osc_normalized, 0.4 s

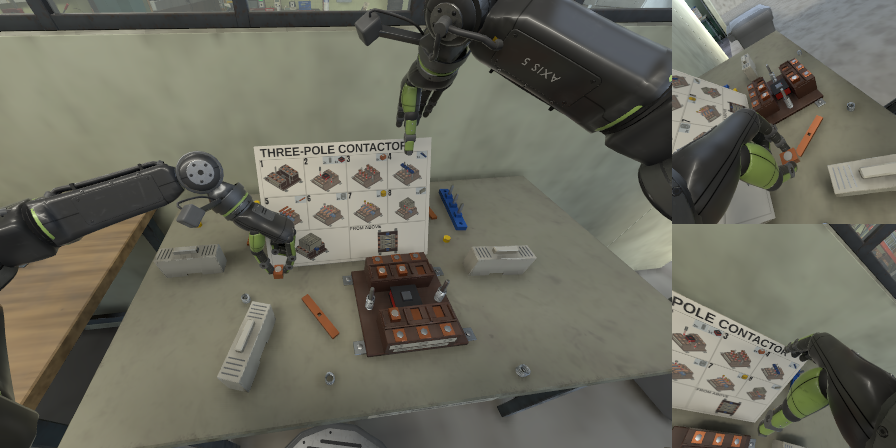R 580 -80 325, 0 0 -100, 100 0 0, 96, tips 15 -12 123, 21 106 124, 4 106 125, -13 107 122, -28 104 102. L 393 150 123, -23 -4 -97, -16 99 0, 6, tips 16 -31 124, 16 -60 125, 7 -45 63, -10 -42 56, -22 -42 51. Base. Camera 105 9 535, 71 7 -70, 9 -100 0

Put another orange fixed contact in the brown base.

[0.000, -0.003, 0.000, 0.000, 0.000, 0.000, -1.00, 0.000, 0.000, 0.000, 0.000, 0.000, 0.000, 0.000, 0.000, 0.000, 0.000, 0.000, 0.000, 0.000, 0.000, 0.000, -0.024, -0.622, 0.095, -0.004, -0.008, 0.026, 1.00, 0.000, 0.000, 0.000, 0.000, 0.000, 0.000, 0.000, 0.000, 0.000, 0.000, 0.000, 0.000, 0.000, 0.000, 0.000, 0.000, 0.000, 0.000]
